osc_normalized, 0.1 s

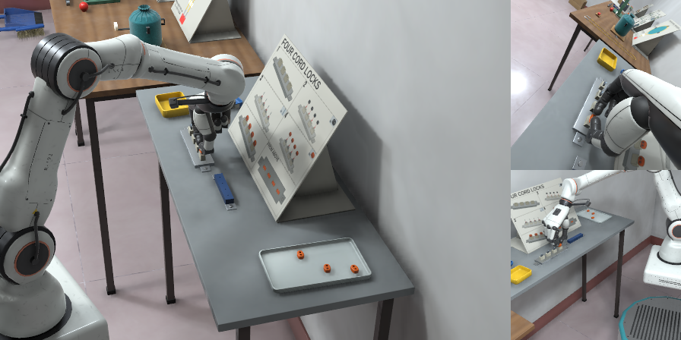R 616 221 37, 0 0 -100, 32 95 0, 0, tips 24 54 154, 26 81 158, 9 62 105, -14 57 94, -30 56 85. Base. Camera -268 -1226 1077, 49 68 -55, 82 -58 1

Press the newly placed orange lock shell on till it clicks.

[0.000, -0.002, 0.012, 0.000, 0.000, 0.000, 0.85, 0.000, -0.035, 0.003, -0.003, 0.027, -0.005, 0.000, 0.000, 0.000, 0.000, 0.000, 0.000, 0.000, 0.000, 0.000, 0.000, 0.000, 0.000]
